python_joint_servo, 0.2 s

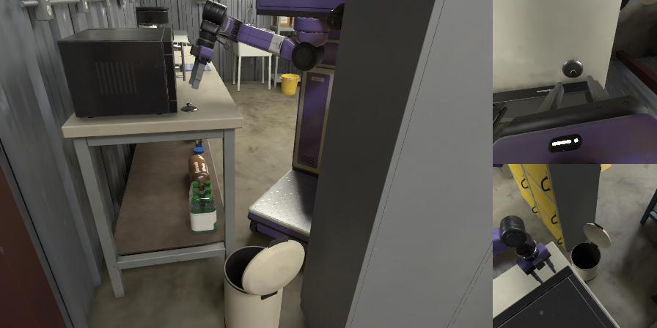R joints 85 101 -72 114 -91 95 -112, 745 -280 1005, 27 -21 -94, 62 78 0, 55. Torso joints 266. Camera 1643 544 1306, -74 -47 -48, -55 84 2
arm.servo_j([1.491, 1.758, -1.249, 1.990, -1.593, 1.651, -1.958])
arm.gripper.move(0.055)
torso.move(0.266)

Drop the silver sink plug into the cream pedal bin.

arm.servo_j([1.494, 1.725, -1.293, 2.000, -1.639, 1.623, -1.960])
arm.gripper.move(0.046)
